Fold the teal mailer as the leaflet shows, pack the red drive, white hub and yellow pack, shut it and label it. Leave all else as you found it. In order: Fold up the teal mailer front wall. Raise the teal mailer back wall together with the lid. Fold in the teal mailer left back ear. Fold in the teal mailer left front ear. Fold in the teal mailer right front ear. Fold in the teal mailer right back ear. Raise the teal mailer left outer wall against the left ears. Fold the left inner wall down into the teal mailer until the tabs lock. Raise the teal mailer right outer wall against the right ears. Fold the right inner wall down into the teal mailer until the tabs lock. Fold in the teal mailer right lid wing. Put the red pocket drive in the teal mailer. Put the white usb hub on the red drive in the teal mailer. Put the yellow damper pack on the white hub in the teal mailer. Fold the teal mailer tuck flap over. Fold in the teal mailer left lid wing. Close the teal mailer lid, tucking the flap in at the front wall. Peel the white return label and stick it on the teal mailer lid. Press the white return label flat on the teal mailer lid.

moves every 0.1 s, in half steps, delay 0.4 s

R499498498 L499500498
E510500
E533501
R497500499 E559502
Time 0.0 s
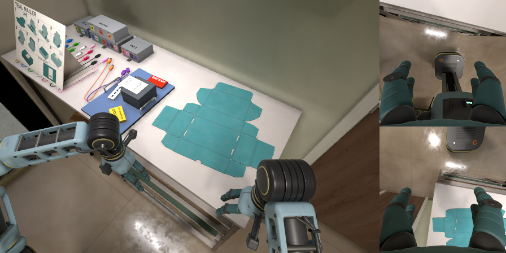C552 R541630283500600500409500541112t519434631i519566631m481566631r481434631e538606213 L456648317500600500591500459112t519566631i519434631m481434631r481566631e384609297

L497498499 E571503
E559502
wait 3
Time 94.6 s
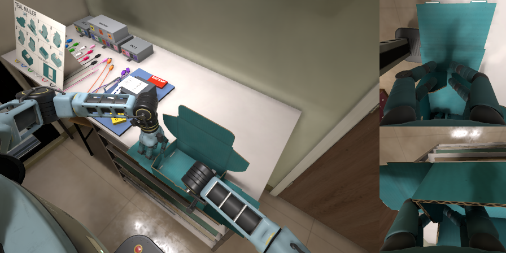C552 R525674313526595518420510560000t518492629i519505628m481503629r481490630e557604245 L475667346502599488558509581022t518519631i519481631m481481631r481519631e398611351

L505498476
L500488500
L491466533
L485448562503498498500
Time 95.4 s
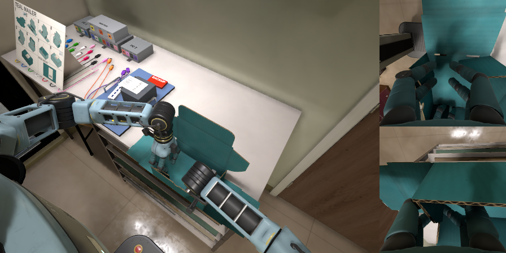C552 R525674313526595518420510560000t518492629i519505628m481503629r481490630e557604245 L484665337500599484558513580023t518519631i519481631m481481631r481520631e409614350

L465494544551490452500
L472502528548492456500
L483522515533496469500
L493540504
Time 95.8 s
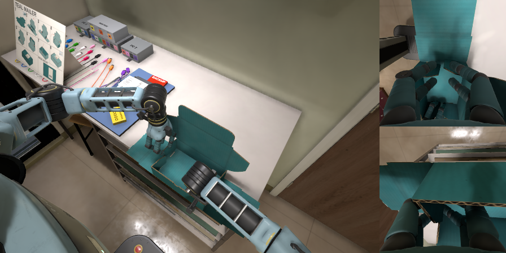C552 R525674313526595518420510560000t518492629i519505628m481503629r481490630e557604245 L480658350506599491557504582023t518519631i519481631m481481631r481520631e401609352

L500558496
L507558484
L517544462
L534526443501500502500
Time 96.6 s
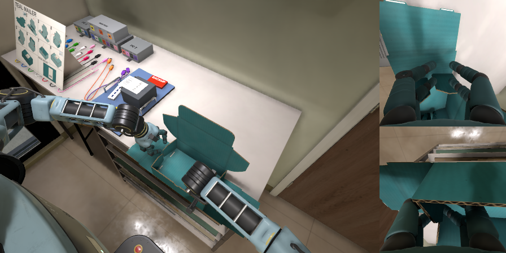C552 R525674313526595518420510560000t518492629i519505628m481503629r481490630e557604245 L476667355532593520549466580023t518519631i519481631m481481631r481520631e383609348

R501514495500500500500 L556496493r500499500
R501514495502500499500 L534496499
R501514495503500498500e495518491 L510492501500500500500
R501514495504500495500e495524487 L485482497501500497500
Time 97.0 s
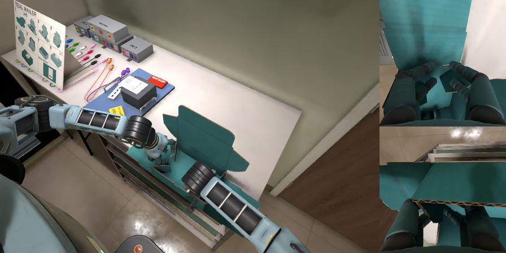C552 R525674313526595518420510560000t518492629i519505628m481503629r481490630e557604245 L485668346528594520551468580023t518519631i519481631m481481631r481520631e395616347

R503514494504500495500e494528485 L452462493500500496500r500501501
R502514492504500495500e494526485 L425448491
L408442498495506503500
R501514495 L402446511491516517500
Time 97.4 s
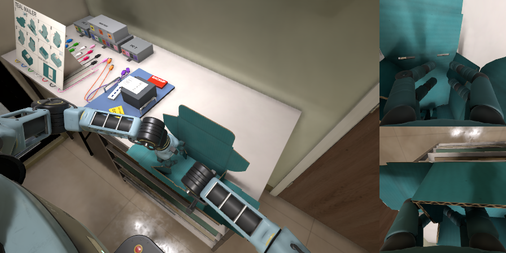C552 R525674313526594520420510560000t518492629i519505628m481503629r481490630e557604244 L492668346526594521552468579023t518519631i519481631m481481631r481519631e403618347

L400454526484536537500
L394466532485554546500
L383484526491568536500
L365510512498574517500
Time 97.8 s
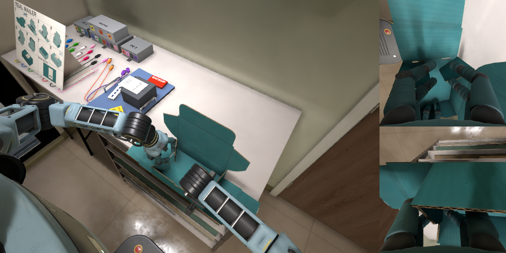C552 R525674313528593522421510560000t518492629i519505627m481503629r481490630e557608242 L482661345528594520551467579023t518519631i519481631m481481631r481519631e392613348

L344542491507580496500
L341564475510580482500
L360580466510574473500
L389588465507566468500r500500499
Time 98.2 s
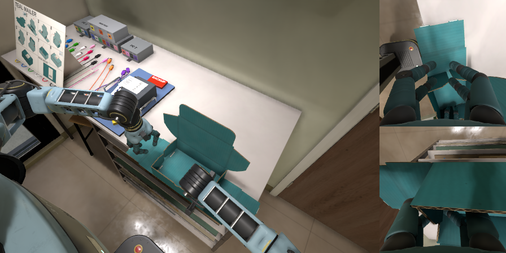C552 R525674313528593522421510560000t518492629i519504627m481503629r481490630e556608242 L465655349513599509574484565023t518519631i519481631m481481631r481520632e382603350

L422596469505556465500
L445602477506548462500
L463604480501538462500
L475602485499530463500
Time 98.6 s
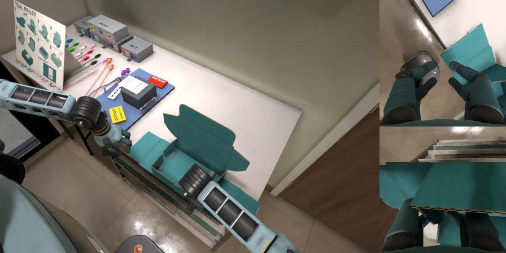C552 R525674313529593522421510560000t518492629i519504627m481503629r481490630e556608242 L441664347522597506594477527023t518520631i519481631m481481631r481520632e358583339

L486580492500520472500
hold
L498518501
hold
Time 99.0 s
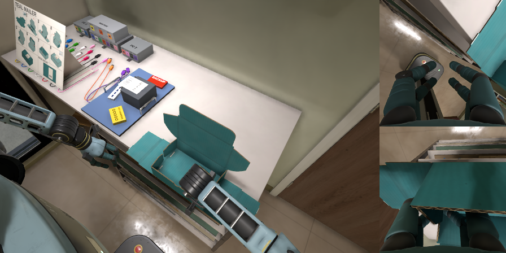C552 R525674313529593522421510560000t518492629i519504627m481503629r481490630e556608242 L430680343542591498591458499023t518520631i519481631m481481631r481520631e354576335

L502500499
hold
hold
hold
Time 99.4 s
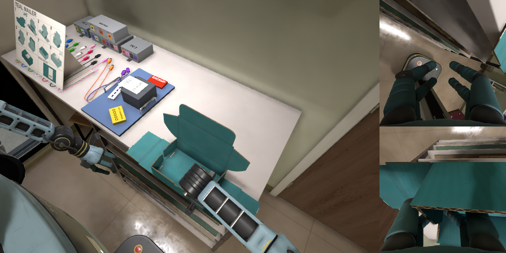C552 R525674313529593522421510560000t518492629i519504627m481503629r481490630e556608242 L428690342553585494584447491023t518519631i519481631m481481631r481520631e355582336

hold
L503500498
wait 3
Lt500501501i500499501m500499501r500501501
Lt500509503i500491503m500491503r500509503
Lt500525504i500475504m500475504r500525504
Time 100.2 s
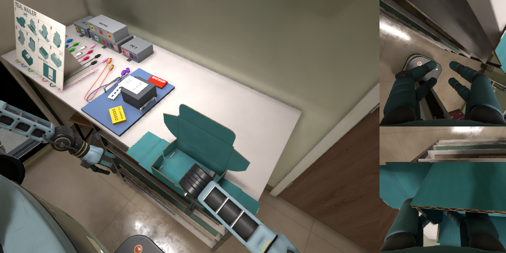C552 R525674313529593522421510560000t518492629i519504627m481503629r481490630e556608242 L429690342553585494584447491023t518519631i519481631m481481631r481520631e355583336

Lt500536501i500461501m500461501r500538501
Lt500536498i500461498m500461498r500539498
Lt500525496m500472496
Lt500513497
Lm500494498
hold
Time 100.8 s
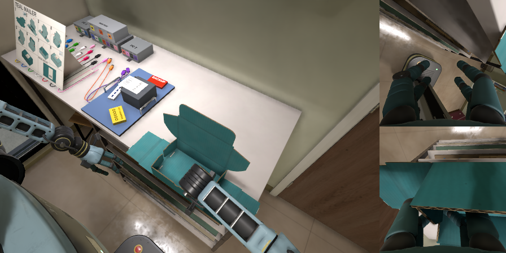C552 R525674313529593522421510560000t518492629i519504627m481503629r481490630e556608242 L429690342553585494584447491063t518541635i519462635m481462635r481538635e355583336

L503504498
L505518501500500496500
L511528510500498493500
L519524524
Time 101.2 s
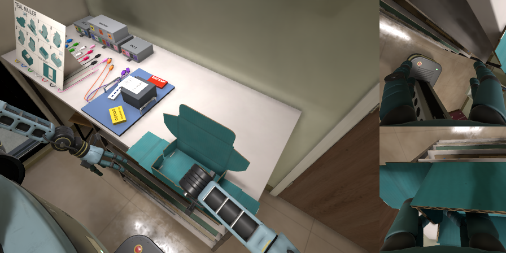C552 R525674313529593522421510560000t518492629i519504627m481503629r481490630e556608242 L429690342553585494584447491112t518565631i519435632m481434631r481565632e355583336

L525510532t500492500i500508500m500508500r500492500
L529492529t500488500i500511500m500512500r500489500
L525472520t500489500r500489500
L523444507t500489499i500510499m500510499r500490499
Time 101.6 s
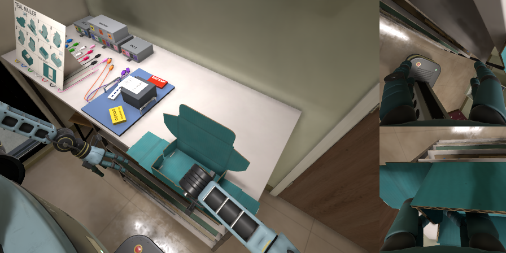C552 R525674313529593522421510560000t518492629i519504627m481503629r481490630e556608242 L430693343555584494583445492112t518566631i519435632m481434631r481566631e355585336

L520424498501502497500t500489499i500510499m500510499r500490499
L516414495500504493500t500489495i500510499m500511498r500490499
L519412493498510489500t500488488i500511493m500512492r500489492
L532402491497520490500t500494491i500512488m500511488r500488488
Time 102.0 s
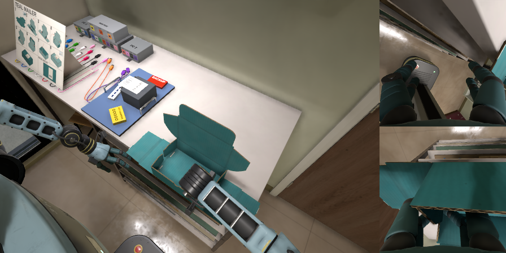C552 R525674313529593522421510560000t518492629i519504627m481503629r481490630e556608242 L434692347555583495583444492093t518554631i519445632m481445632r481555632e357588337

L549394485497532490500t500496492i500507491m500506491r500494491
L570394477500546493500t500499498i500504494m500504495r500496494
L587404475507558492500t500495498i500506501m500507501r500494501
L601424478511564491500t500499500i500501500m500501500r500499500
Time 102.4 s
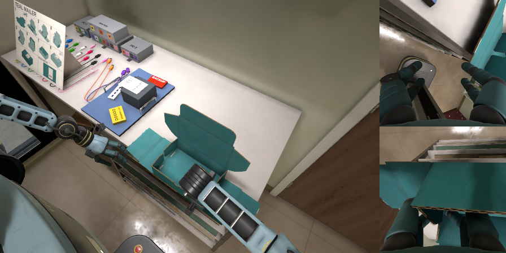C552 R525674313529593522421510560000t518492629i519504627m481503629r481490630e556608242 L436678347558581493581442490066t518539624i519457629m481458628r481543628e355579336

L611444491516562488500t500496499i500506499m500506499r500494499
L625466515519546482500t500494499i500510497m500509497r500490497e558594547
L629482531518526476500t500500499i500500497m500500497r500500497e565592543
L619490530517506469500t500498499i500503499m500503499r500497499e555572530
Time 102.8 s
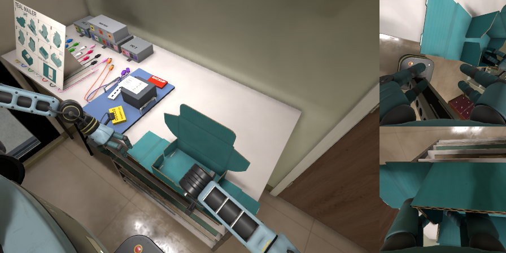C552 R525674313529593522421510560000t518492629i519504627m481503629r481490630e556608242 L447662344558579479573439469055t518535620i519464622m481465622r481536622e354576335

L600494513514494469500t500504500i500493500m500494500r500506500e538550517
L578496499514484469500t500497498i500503499m500503498r500497498
L564498486513480471500t500502499i500496499m500496499r500504499
L551500480513478479500t500497499i500504498m500504498r500496498
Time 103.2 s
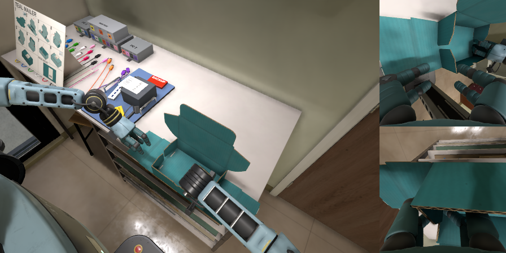C552 R525674313529593522421510560000t518492629i519504627m481503629r481490630e556608242 L467656346559576472556436447046t518532619i519469620m481470619r481531620e362590342

L546504475511478487500t500502500i500498498m500497499r500503499
L539510475510480494500m500498499r500502499
L533512476508484498500r500503499
L521510485
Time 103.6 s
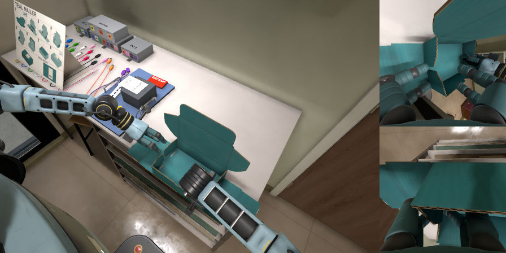C552 R525674313529593522421510560000t518492629i519504627m481503629r481490630e556608242 L480656347572567482549432445048t518532617i519468619m481468618r481532619e368597344

hold
hold
hold
hold
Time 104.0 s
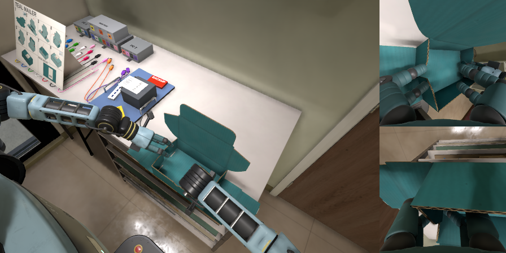C552 R525674313529593522421510560000t518492629i519504627m481503629r481490630e556608242 L486657343576565493552433447050t518533617i519467618m481466617r481534617e370601344

L461480497495484512500t500507507i500491510m500492510r500508510
L420464498488468523500t500519514i500478514m500478514r500521514
L390456497482456533500t500529513i500472513m500472513r500528513
L381464498481456534500r500522507
L383476501481460534500i500485501m500485501r500515501
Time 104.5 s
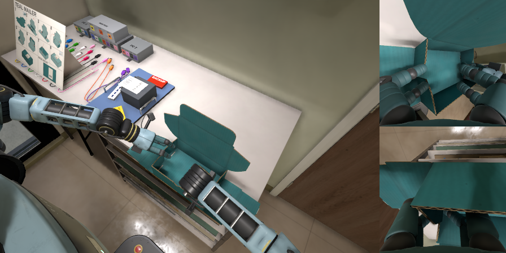C552 R525674313529593522421510560000t518492629i519504627m481503629r481490630e556608242 L487657343576565495553433447051t518534617i519466617m481466617r481534617e371603344

L384488503481464532500t500506500r500507500
L385504505479468528500
L384520508478470527500m500498500
L384544512477474525500
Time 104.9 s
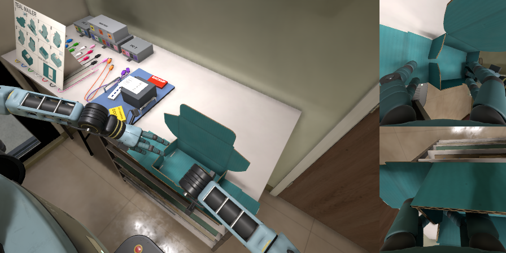C552 R525674313529593522421510560000t518492629i519504627m481503629r481490630e556608242 L472652343566575503570439464103t518560632i519441632m481441631r481559631e362591341

L388564514479476524500
L400582512483482519500
L416594507487488514500
L434606499493498504500
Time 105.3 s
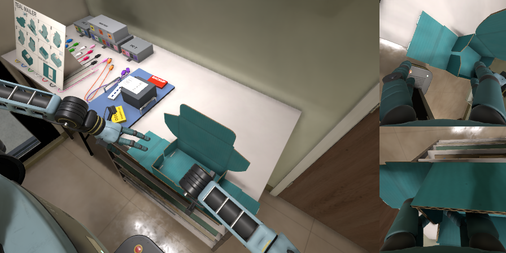C552 R525674313529593522421510560000t518492629i519504627m481503629r481490630e556608242 L453652344553585506584448485112t518566631i519434631m481434631r481566631e354574335

L450614494495508496500
L463618489498516485500
L471616489500520479500
L480600493500518479500
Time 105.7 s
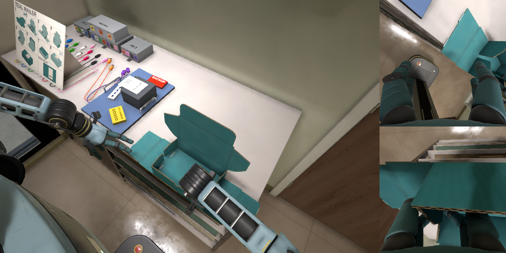C552 R525674313529593522421510560000t518492629i519504627m481503629r481490630e556608242 L436664347543590502590457500112t518566631i519434631m481434631r481566631e353568332

L492576502502512483500
L508548514
L522528522503504494500
L529514525501502497500
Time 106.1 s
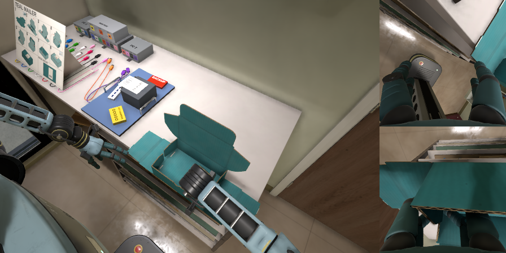C552 R525674313529593522421510560000t518492629i519504627m481503629r481490630e556608242 L429683345549587496587451496112t518566631i519434631m481434631r481566631e354577335

L527506526
L518500519
L512494512
L507482505
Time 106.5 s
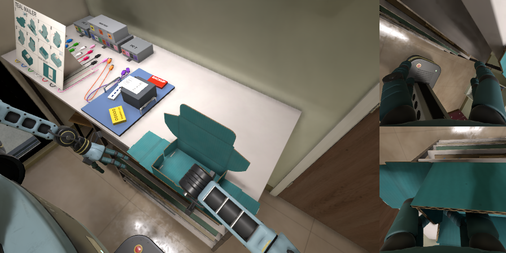C552 R525674313529593522421510560000t518492629i519504627m481503629r481490630e556608242 L429693347555583494583445491112t518566631i519434631m481434631r481566631e356586336

L506472499
L505474497
hold
Lt500500499
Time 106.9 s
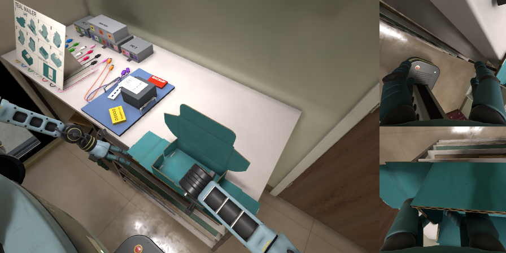C552 R525674313529593522421510560000t518492629i519504627m481503629r481490630e556608242 L432694351556583493582444491112t518566631i519434631m481434631r481566631e357589337

hold
hold
L506488499502504499500t500490500i500511500m500511500r500489500
L511476503501508497500t500488500i500512500m500512500r500488500
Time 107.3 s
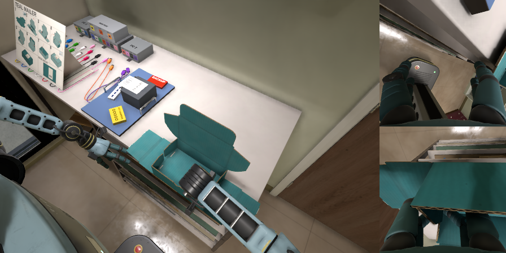C552 R525674313529593522421510560000t518492629i519504627m481503629r481490630e556608242 L433690351555583494582444491112t518566632i519434631m481434631r481566631e356586337

L518464508500516496500t500488500i500512500m500512500r500489500
L522456515498522492500t500489499i500511499m500511499r500490499
L524446514498526489500t500489497i500511499m500511499r500489499
L527436510497526488500t500488492i500512495m500511496r500489497
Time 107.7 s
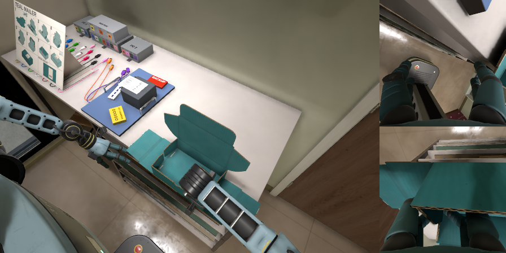C552 R525674313529593522421510560000t518492629i519504627m481503629r481490630e556608242 L433690351556583493582444490112t518564631i519436631m481435631r481564631e356586337

L533422497497526490500t500491491i500513488m500512489r500488490
L543412486496526493500t500495491i500507491m500507492r500494494
L557404474498528497500t500498494i500505491m500506491r500495491
L569406467502530499500t500499499i500502500m500503500r500497500
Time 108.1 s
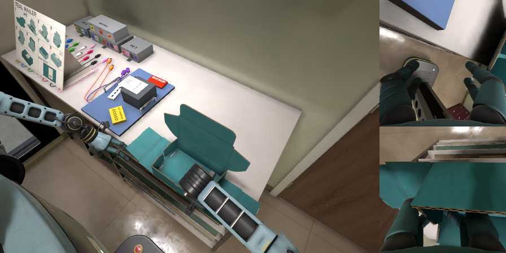C552 R525674313529593522421510560000t518492629i519504627m481503629r481490630e556608242 L436684353557581487579441482080t518547631i519451631m481450631r481550631e356584337

L578416464508534498500t500495499i500510499m500510499r500489498
L582432466511536496500t500490497i500516496m500516496r500483496
L586452473515532494500t500492497i500514496m500514496
L590466484516526488500t500496498i500508497m500508497r500492497
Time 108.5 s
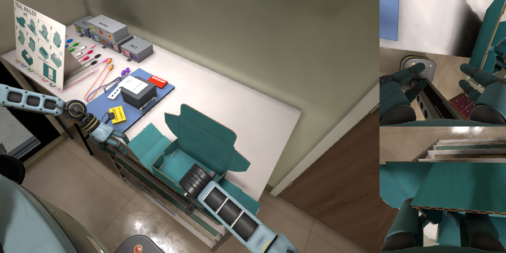C552 R525674313529593522421510560000t518492629i519504627m481503629r481490630e556608242 L442670351558578477573437472058t518536620i519462621m481461622r481540624e356580337

L599480500516518484500t500511502i500489501m500489500r500511499e545562529
L604488516515510478500t500509500i500488500m500488500r500512499
L601494515513502471500t500510500i500491499m500491498r500509497
R500516493499498503500 L592496507512494470500t500504500i500496500m500495500r500506500
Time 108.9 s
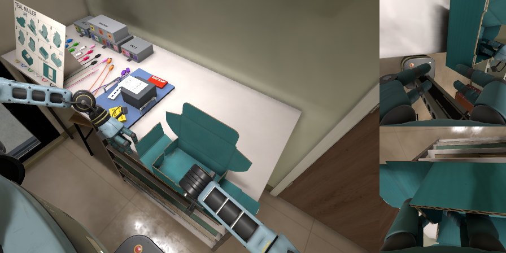C552 R525673313529593522421510560000t518492629i519505627m481502629r481490630e557608242 L454658346555578471565438456036t518527617i519475619m481474619r481526620e358585339

L577500492513486471500t500497499i500503499m500503499r500498499
L567500484513480474500t500499500i500500499m500501499r500500499
L556502477511480480500
L548504474510480485500m500502498
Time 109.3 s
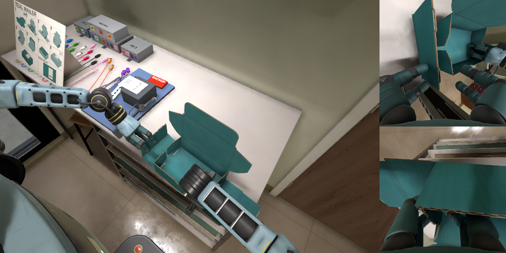C552 R525674313529593522421510560000t518492629i519504627m481503629r481490630e556608242 L471656347561574472554436446052t518535617i519467618m481466619r481533619e366595344

L536510474509482492500
L531512477510484497500
L522512482506488499500m500498501
Lm500497502
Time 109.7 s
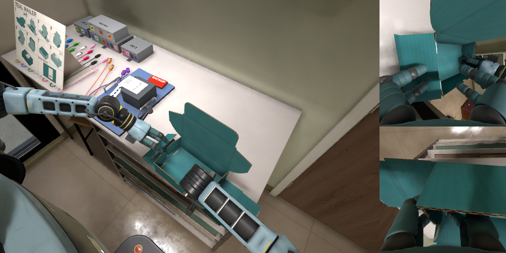C552 R525674313528593522421510560000t518492629i519504627m481503629r481490630e557608242 L482656346573566483549432445050t518534617i519467617m481466617r481533617e369600344

Lm500497502
Lm500497502
hold
Lm500498501
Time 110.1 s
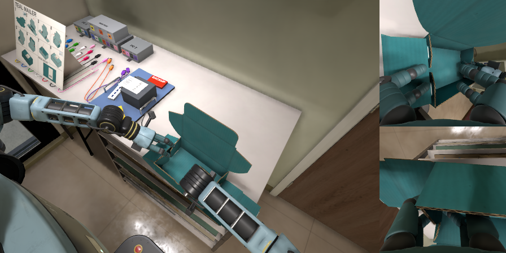C552 R525674313528593522421510560000t518492629i519504627m481503629r481490630e557608242 L487657343576565493552433446051t518534617i519466617m481468615r481534617e372604344

Lm500498501
L498498501t500506506i500492509m500490510r500508509
L484492512494502506500t500517513i500481514m500476515r500519514
L467484526489504509500t500531513i500469513m500463511r500531513
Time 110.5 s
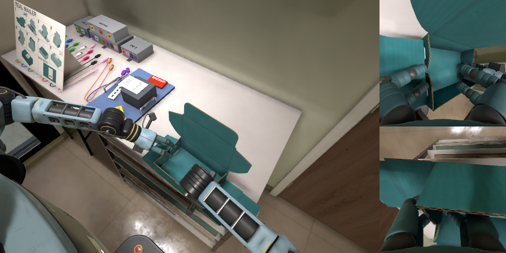C552 R525674313528593522421510560000t518492629i519504627m481503629r481490630e557608242 L488657343576565494552434447051t518534617i519466617m481466617r481534617e372605344

L449482539486506513500m500472506
L433482548486504513500m500485502
L415484557487498517500
L397486562488490519500i500498500
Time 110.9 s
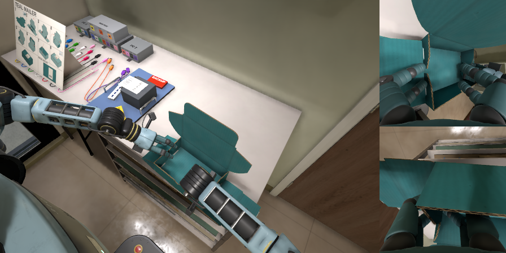C552 R525674313528593522421510560000t518492629i519504627m481503629r481490630e557608242 L487657344576565494553433447064t518540623i519460624m481459625r481540624e371604344

L382488564487480521500m500502500
L375492559485472522500m500502499
L377502544484468523500
L384514528481464523500
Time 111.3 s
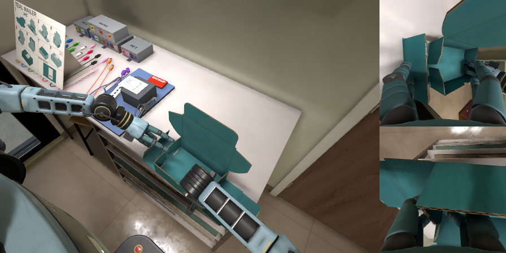C552 R525674313528593522421510560000t518492629i519504627m481503629r481490630e557608242 L477655351570570487557434451112t518566631i519435631m481432632r481566631e366595344

L395534510478464522500
L409548500479464519500
L437558495485470514500
L464560493491480508500
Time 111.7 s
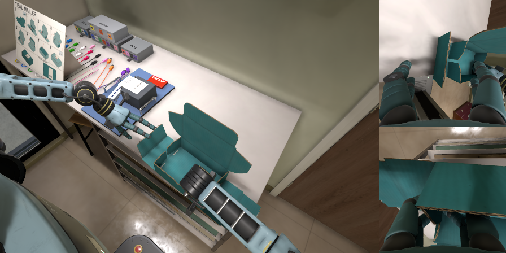C552 R525674313528593522421510560000t518492629i519504627m481503629r481490630e557608242 L457653361563577490570438464112t518566631i519434631m481434632r481566631e357582339

L485560495496488505500
L496562493498492504500
L503564494499494503500
L507566489501494502500
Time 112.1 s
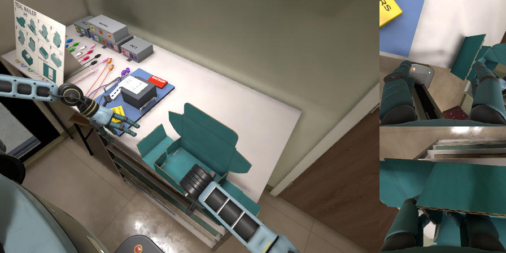C552 R525674313528593522421510560000t518492629i519504627m481503629r481490630e557608242 L441660363557582493581443486112t518566631i519434631m481434631r481566631e354574335

L514568487
L517566485
L514546487502498499500
hold
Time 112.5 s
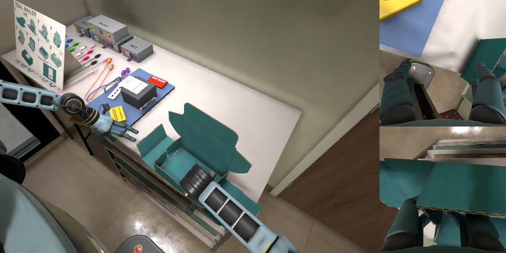C552 R525674313528593522421510560000t518492629i519504627m481503629r481490630e557608242 L440670362556583494583444493112t518566631i519434631m481434631r481566631e355579336

hold
hold
L501500497
hold
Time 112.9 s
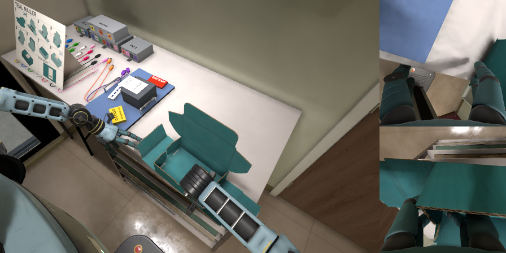C552 R525674313528593522421510560000t518492629i519504627m481503629r481490630e557608242 L442681360556583496583444494112t518566631i519434631m481434631r481566631e358587338

L508504493501498502500
L515510486502496503500
L523512480500494504500
L524512477
L523508480
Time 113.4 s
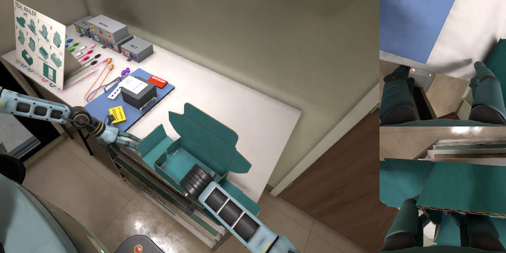C552 R525674313528593522421510560000t518492629i519504627m481503629r481490630e557608242 L442682360556583496583444494112t518566631i519434631m481434631r481566631e358587338

L522504482
L518498487
L513492490501500502500
L509482492501500506500
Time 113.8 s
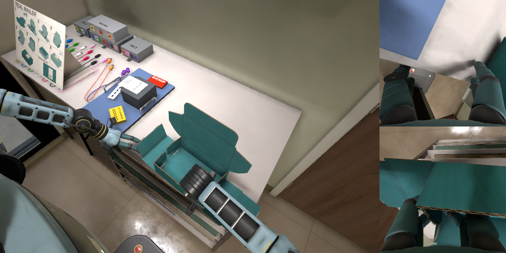C552 R525674313528593522421510560000t518492629i519504627m481503629r481490630e557608242 L445684358555584498584445496112t518566631i519434631m481434631r481566631e359590339

L508470493501500509500
L508462493501500513500
L509456492501500518500t500499500i500501500m500501500r500500499
L512452493501502522500t500488500i500512500m500512500r500490499
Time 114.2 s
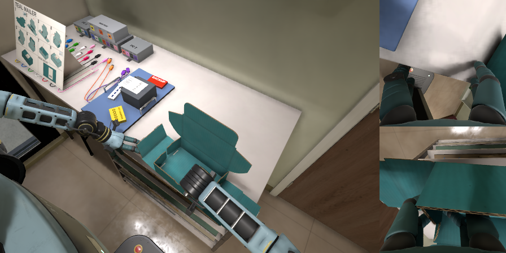C552 R525674313528593522421510560000t518492629i519504627m481503629r481490630e557608242 L447684356554584498584446497112t518566631i519434631m481434631r481566631e360592339

L517448493502504527500
L524450493502510527500t500490500i500511500m500511500r500491499
L528454493502516524500t500490499i500510499m500511499r500491499
L534466494501524518500t500490499i500511499m500511499r500491496
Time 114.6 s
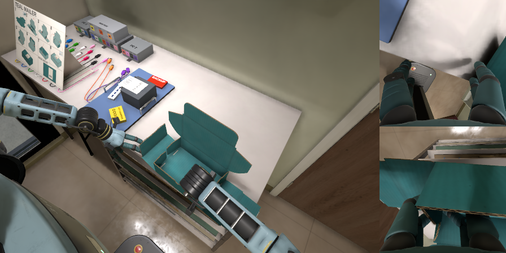C552 R525674313528593522421510560000t518492629i519504627m481503629r481490630e557608242 L448679355549587498587451496112t518566631i519434631m481434631r481563632e359590339

L539476496501532513500t500490496i500511496m500511495r500490489e542532524
L546484499501542509500t500488488i500512489m500512488r500495492
L552490502501550506500t500494491i500507492m500507491r500497491
L545494502502546503500t500495491i500505491m500506491r500499494
